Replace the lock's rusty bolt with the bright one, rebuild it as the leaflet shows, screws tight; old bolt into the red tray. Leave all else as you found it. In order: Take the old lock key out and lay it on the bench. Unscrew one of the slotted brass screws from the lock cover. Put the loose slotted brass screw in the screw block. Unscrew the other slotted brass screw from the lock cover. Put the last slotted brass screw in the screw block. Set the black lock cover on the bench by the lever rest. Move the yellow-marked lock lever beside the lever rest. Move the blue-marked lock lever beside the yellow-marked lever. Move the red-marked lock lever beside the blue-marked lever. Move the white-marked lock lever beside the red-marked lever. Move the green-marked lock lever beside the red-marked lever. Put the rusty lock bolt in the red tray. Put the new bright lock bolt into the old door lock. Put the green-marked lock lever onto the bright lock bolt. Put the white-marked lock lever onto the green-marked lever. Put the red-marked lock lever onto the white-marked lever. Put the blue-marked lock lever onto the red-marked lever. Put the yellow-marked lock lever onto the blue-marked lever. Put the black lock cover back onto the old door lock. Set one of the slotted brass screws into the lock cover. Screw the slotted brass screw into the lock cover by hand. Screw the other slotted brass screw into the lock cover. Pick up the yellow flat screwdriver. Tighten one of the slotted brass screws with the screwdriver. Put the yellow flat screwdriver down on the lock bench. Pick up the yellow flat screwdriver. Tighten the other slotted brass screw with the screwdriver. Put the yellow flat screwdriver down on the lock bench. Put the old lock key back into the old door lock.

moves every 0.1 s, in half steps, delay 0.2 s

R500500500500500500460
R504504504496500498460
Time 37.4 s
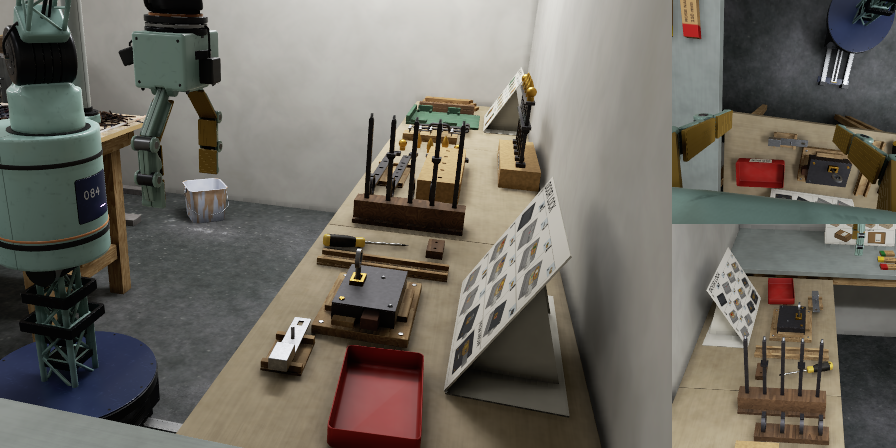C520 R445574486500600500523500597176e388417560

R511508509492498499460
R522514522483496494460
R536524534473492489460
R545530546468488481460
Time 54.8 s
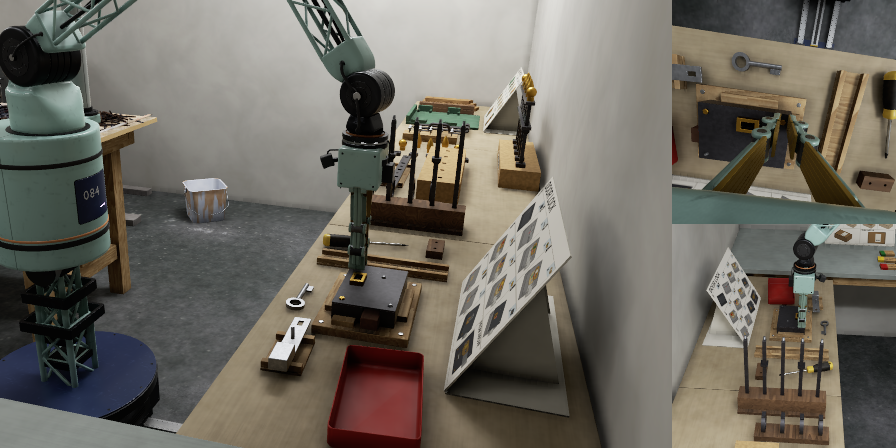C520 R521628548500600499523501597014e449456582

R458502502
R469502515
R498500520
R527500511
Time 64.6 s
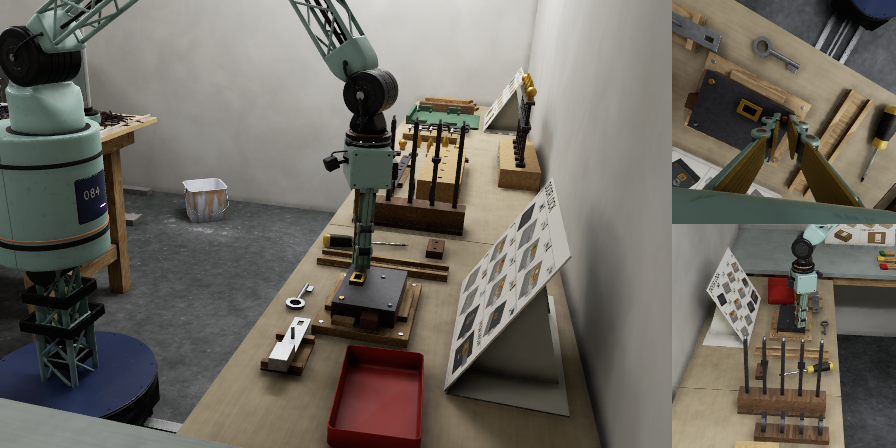C520 R521627548500600500492500600015e448456582

R504502498500532500500
R504500498500532500500
R501500492500520500500
R494500485500508500500
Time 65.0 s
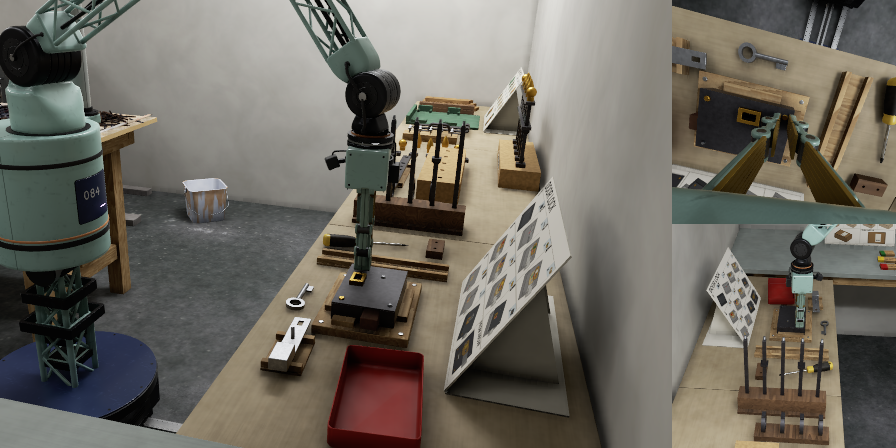C520 R522627547500600500517500599015e449457582

R477500490
R460500502
R465500516500498500500
R489500527
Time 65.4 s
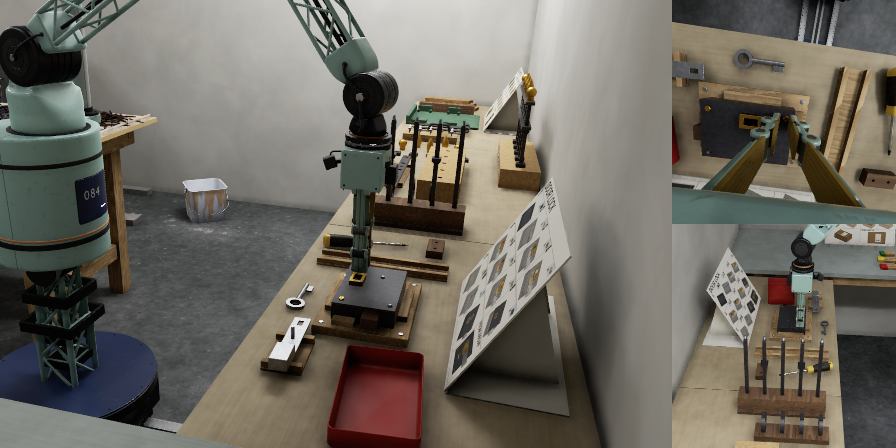C520 R519628547500600500524500597017e448456581

R520502520
R541500504
R535500484
R511500475
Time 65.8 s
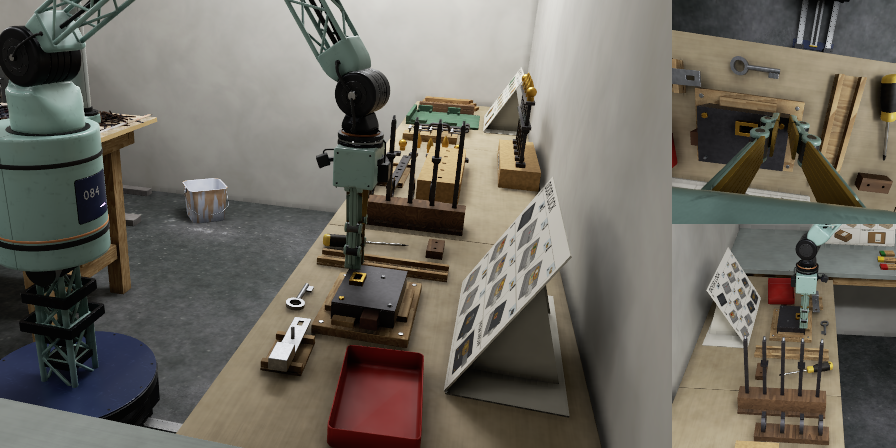C520 R519628549500600499524500597018e447454583

R480500480
R460500498
R467500515
R491500527
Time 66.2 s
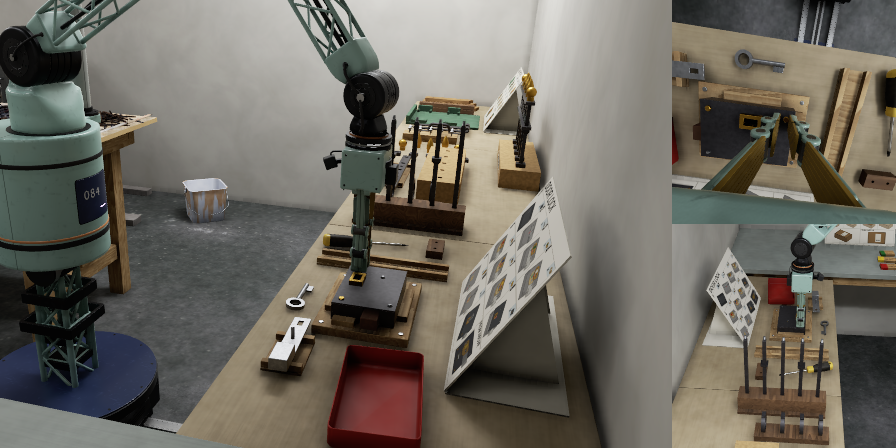C520 R519628547500600500523500597017e448457581

R520500522
R540500502
R535500490
R515500488
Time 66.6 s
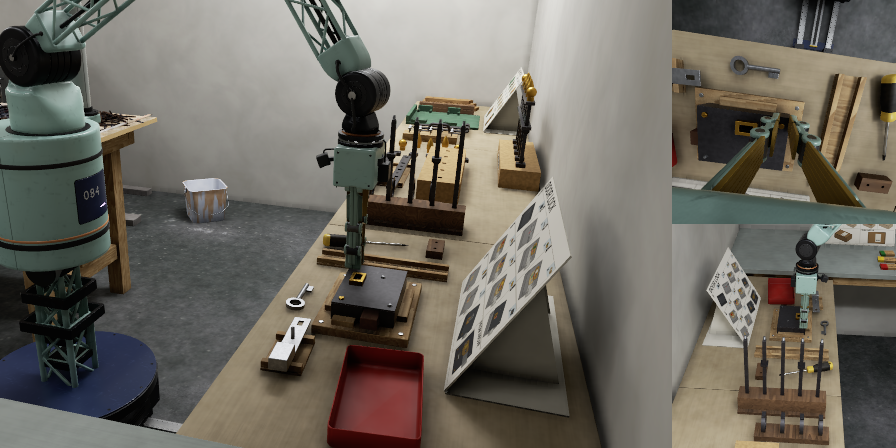C520 R519627549501600499523500597017e447454583

R495500492
R488500499
R490500501
R496498500
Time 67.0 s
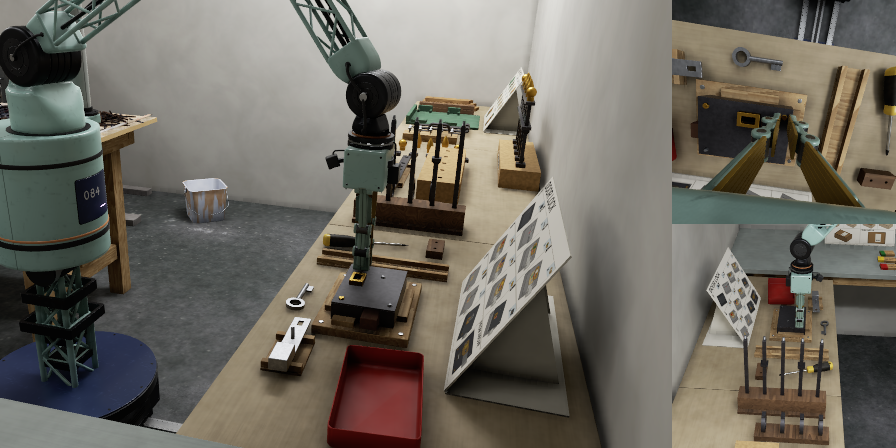C520 R521628548500600500523500597015e449457582

hold
hold
R500500500500500500485
hold
hold
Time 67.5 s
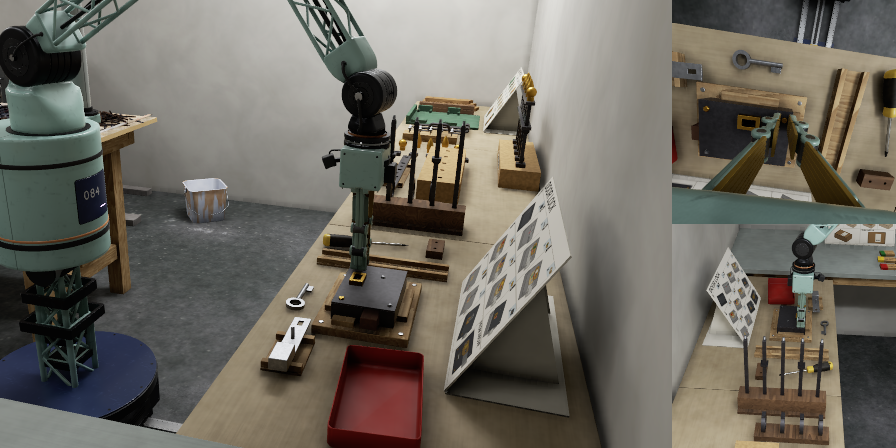C520 R520627548500600500523500597015e448456582

hold
hold
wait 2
R500498500500490500500
R500496502500476500500
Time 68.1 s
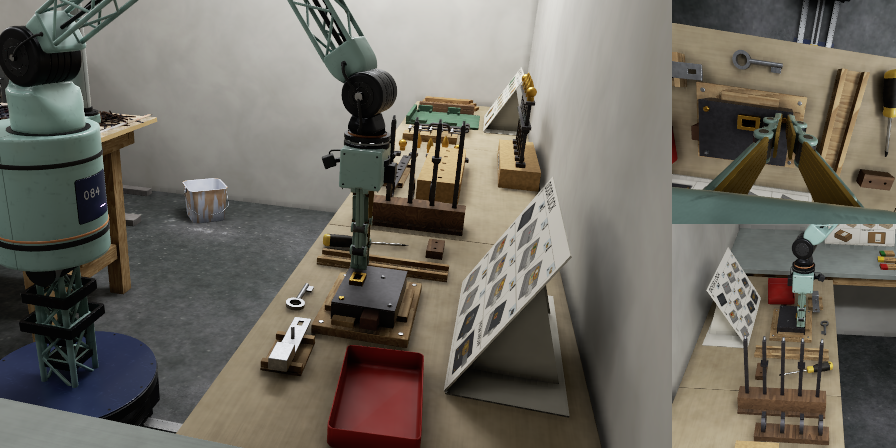C520 R520628548500600500523500597010e448456582

R500496502500468500500
R500498502500468500500
R500500502500468500500
R500500502500468500500
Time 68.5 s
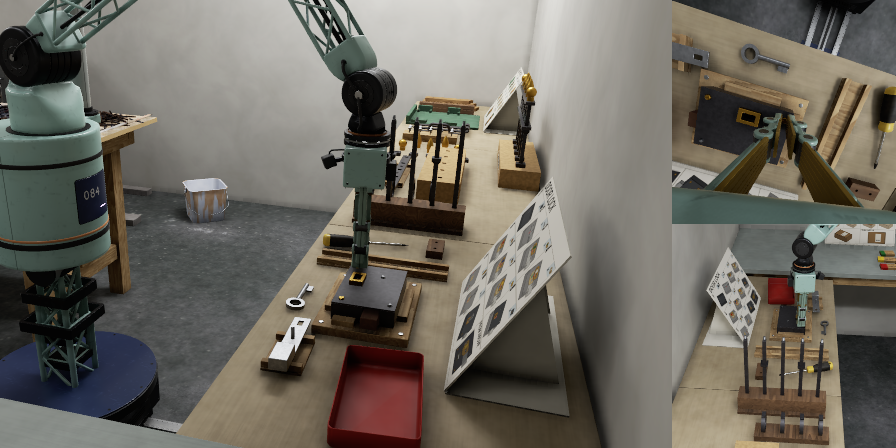C520 R520627548500600500505500600010e448455582

R500500502500468500500
R500500502500470500500
R500500500500480500500
R500500500500492500500
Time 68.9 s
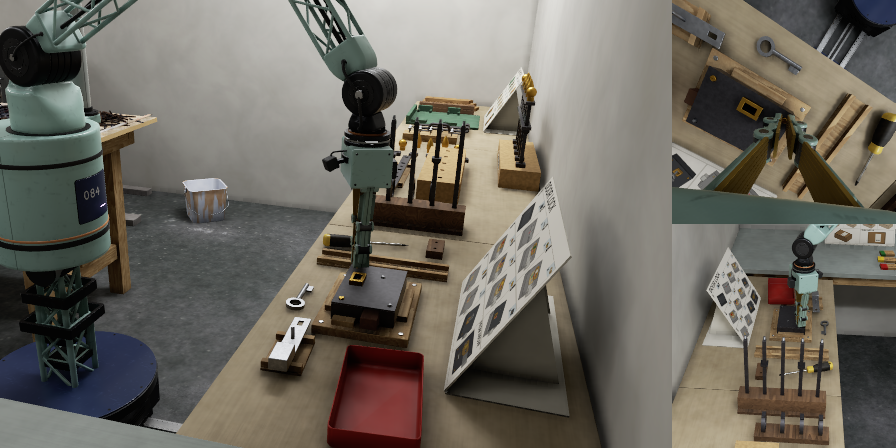C520 R520627548500600500481500598010e448455582

hold
hold
R500484500
R505468506
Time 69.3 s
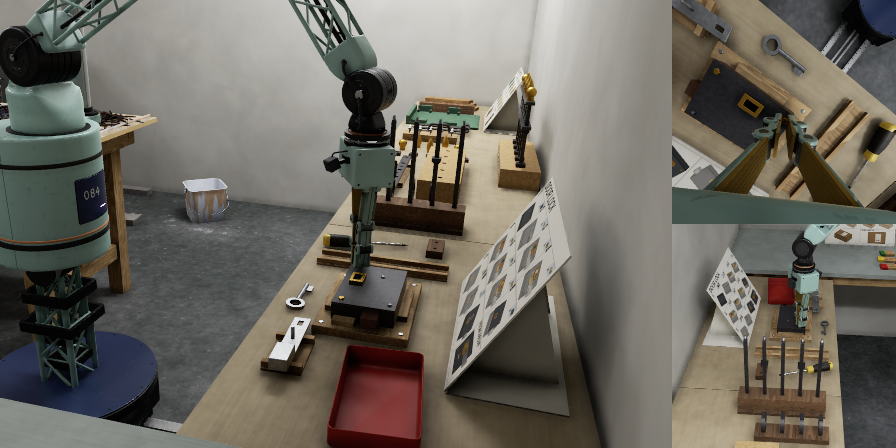C520 R520627548500600500475500597010e448455582

R523456528500506500500
R546462552500512502500
R562476572500516502500
R569492581500518502500
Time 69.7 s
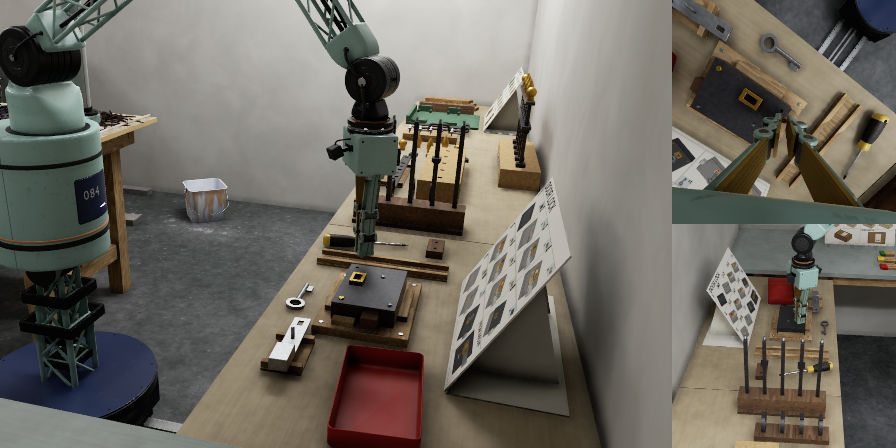C520 R523620552501600500478500598010e447452585

R573502587500520500500
R573502587500520498500
R573502585502518496500
R573500585502518496500
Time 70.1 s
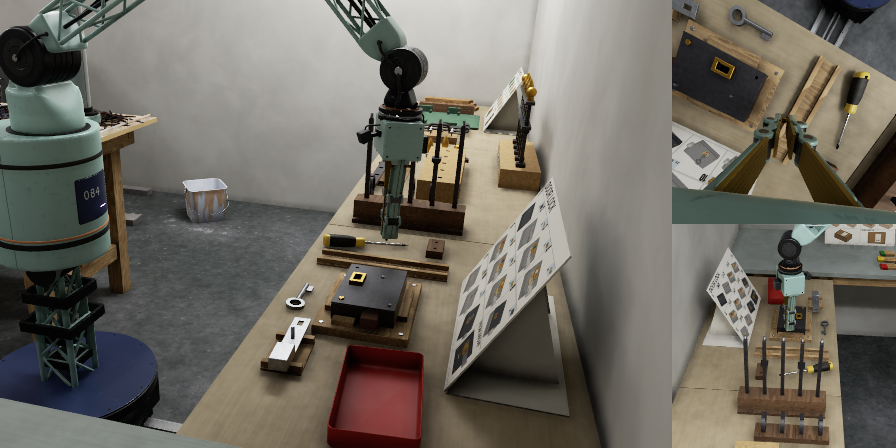C520 R539618570499600499492501600010e454455596

R571500583502520498500
R571502585502520498500
R573500585502518496500
R571504583502518496500
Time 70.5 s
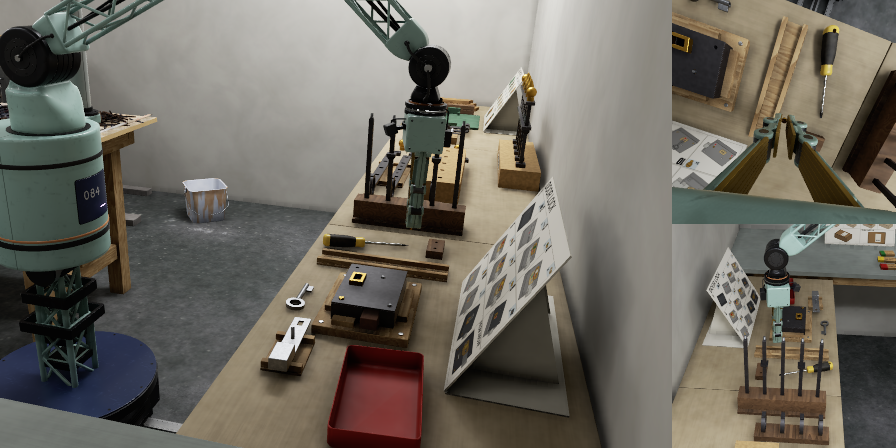C520 R554618588499600499507501600010e462462608

R564518574502518496500
R553536563502514498500
R534552539502508496500
R516558516502504496500
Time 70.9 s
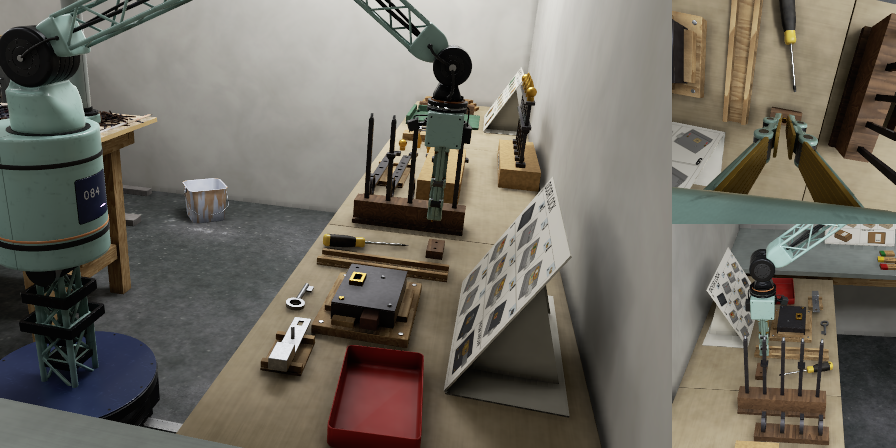C520 R568620605499600499520501598010e469472619

R504546502
R502528498
R498514498
R498508498
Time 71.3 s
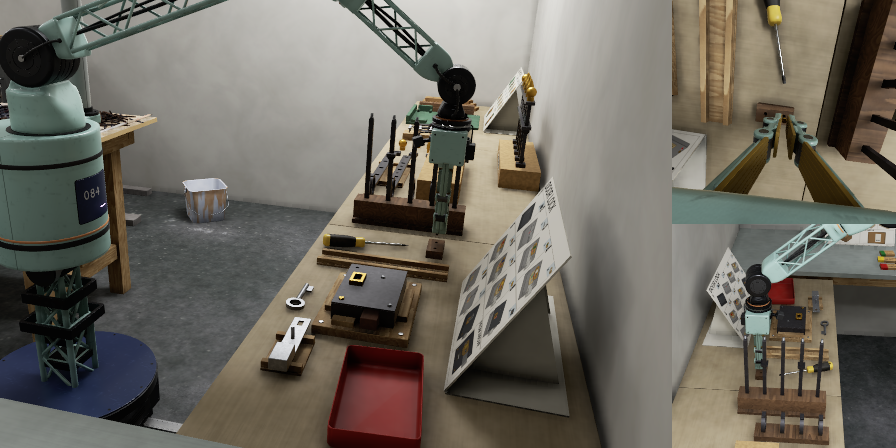C520 R572631609500600500523500597010e474481622

R500504500
hold
hold
hold
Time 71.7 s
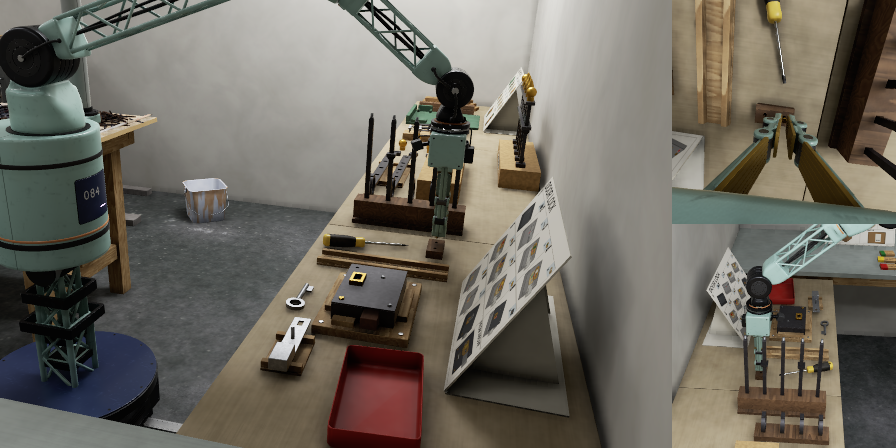C520 R572632609500600500523500597010e474482621

hold
R500502500
R500504498
R500508498
R500510500
R500510500
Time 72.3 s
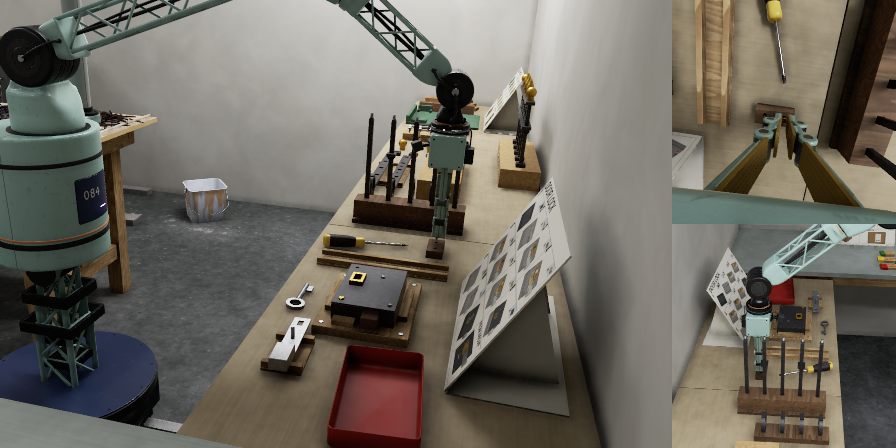C520 R572633609500600500523500597010e474483621

R500510500
R500508500
R502510500
R500508500
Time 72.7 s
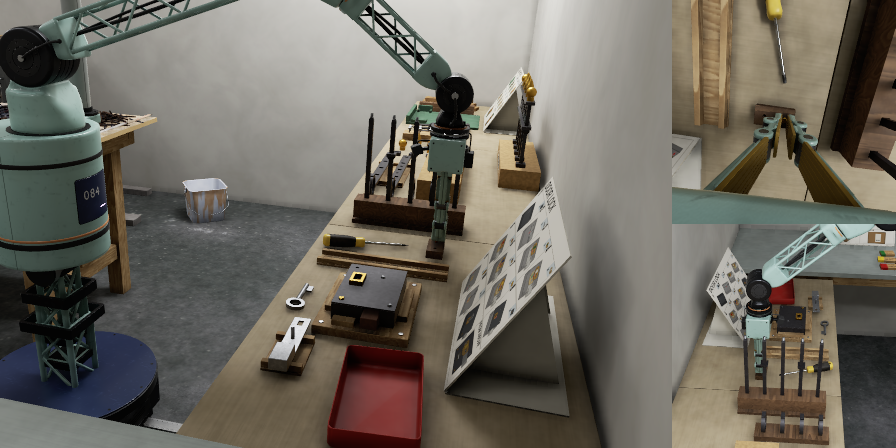C520 R572635609500600500523500597010e475484621

R500506500
hold
hold
R500500500500500500510
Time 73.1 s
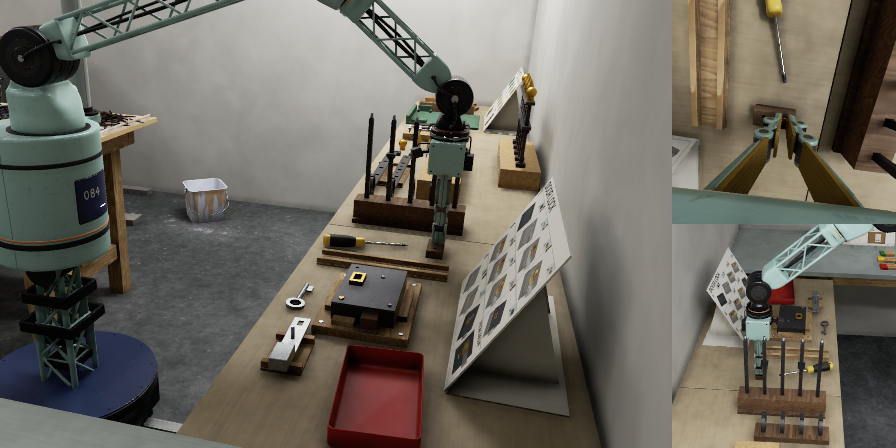C520 R572636609500600500523500597010e475485621

hold
hold
hold
R500492500
R500476500
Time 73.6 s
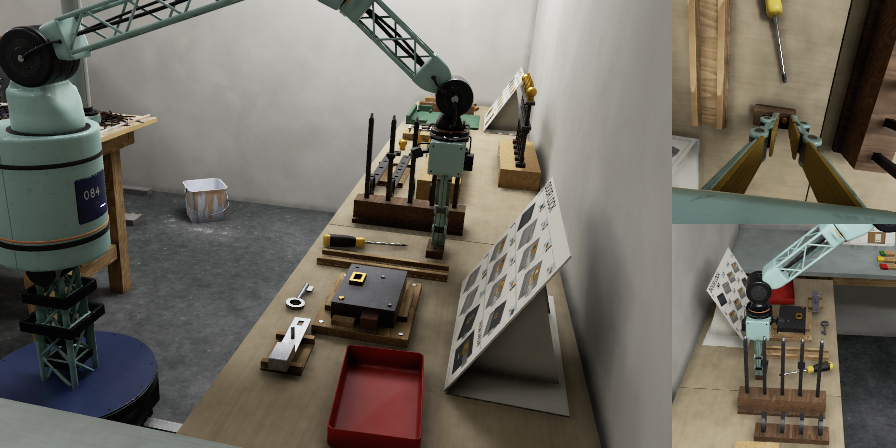C520 R572636609500600500523500597020e475485621

R495450494500502500500
R490424485500506500500
R476426462500514500500
R459450434500524502500
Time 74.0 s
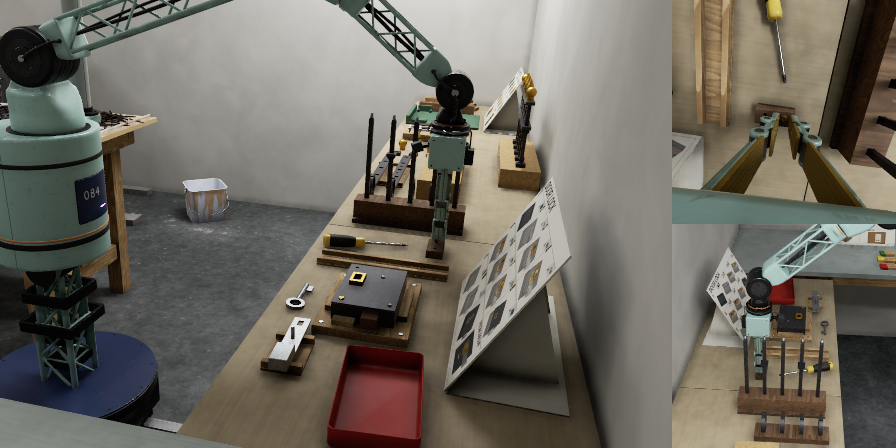C520 R572631608501600500523500597020e473481621

R447480415500530502500
R442494408500532502500
R440498408500534502500
R440500406500534502500
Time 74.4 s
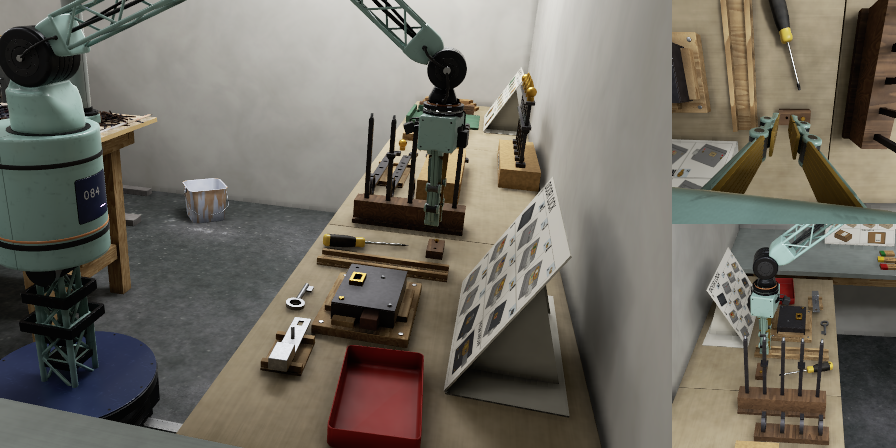C520 R564620596501600500539500592020e467469614

R442500408500534502500
R442500408500534502500
R442502408498532502500
R442500408498532502500
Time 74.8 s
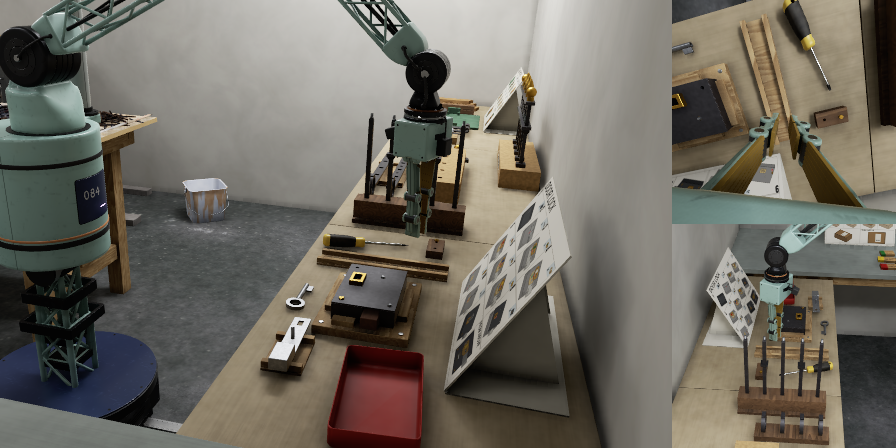C520 R551620576502600501561499579020e460463601

R442498408498534502500
R440500408498534502500
R442500408498532502500
R442500408498532502500
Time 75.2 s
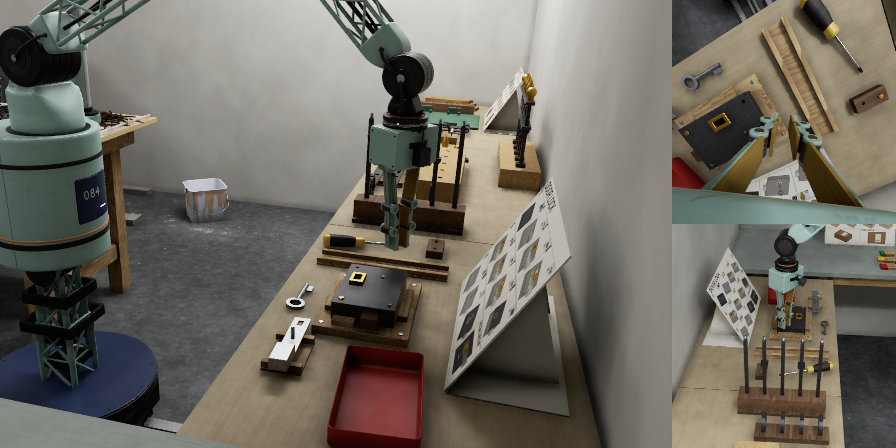C520 R538620556501600500579499562020e454459589

R442500408500534502500
R440500408500534502500
R440500408498532502500
R442500410498532502500
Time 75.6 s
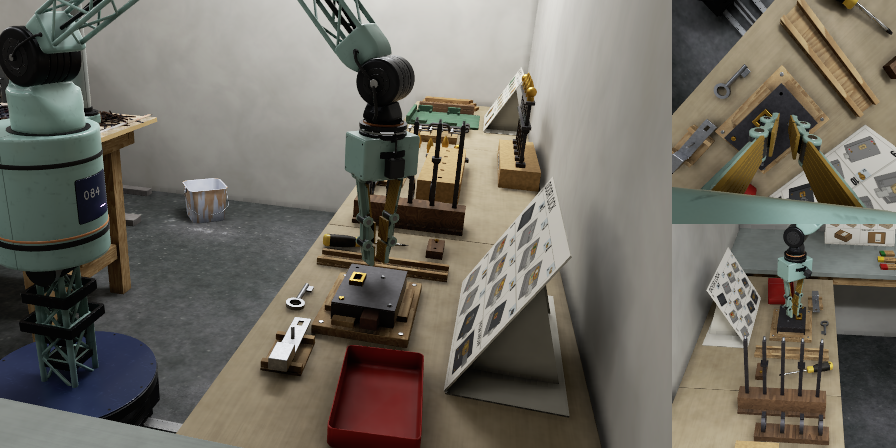C520 R526620536501600501592499540020e446457576

R450506423498528502500
R464518441498522502500
R478524466498512502500
R490524485496506502500
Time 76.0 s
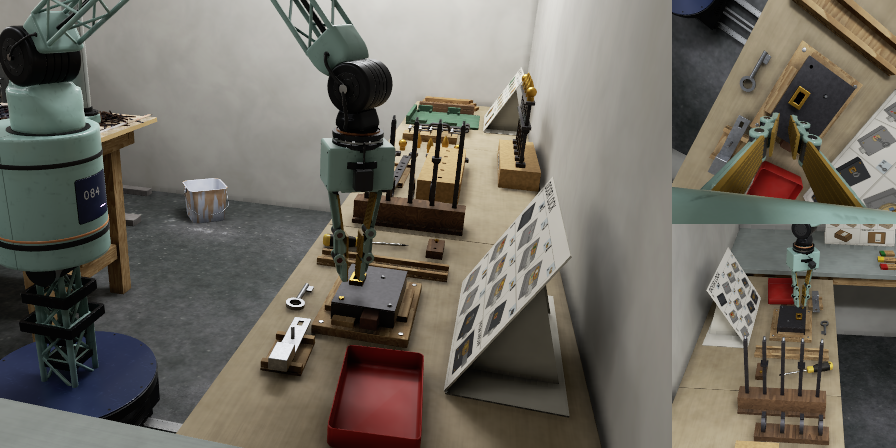C520 R513620517501600501598499518020e439457564

R498516496
R502510500498500500500
R500504500
hold
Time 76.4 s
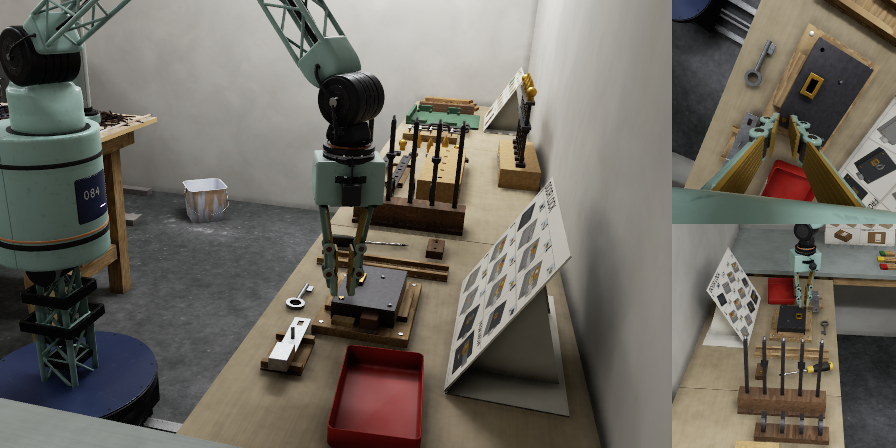C520 R511625512500600500599500511020e439460561

hold
hold
hold
R500508500500500500496
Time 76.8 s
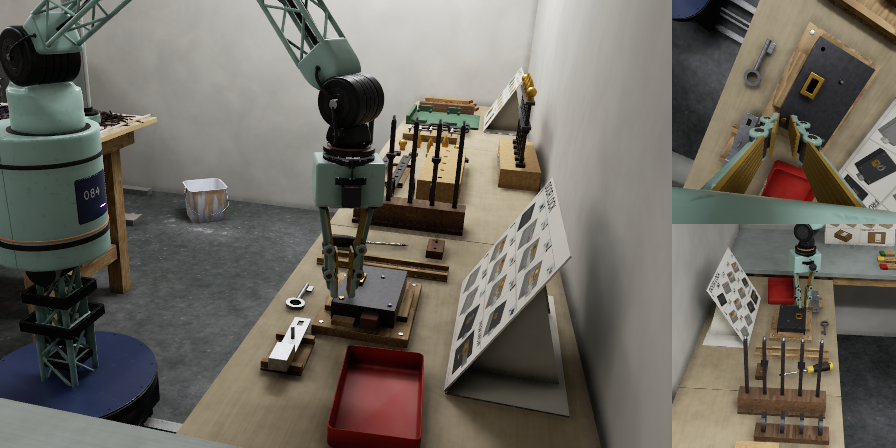C520 R511625512500600500599500511020e439460561

R500516500
R498516502
R498510502
R500504500
hold
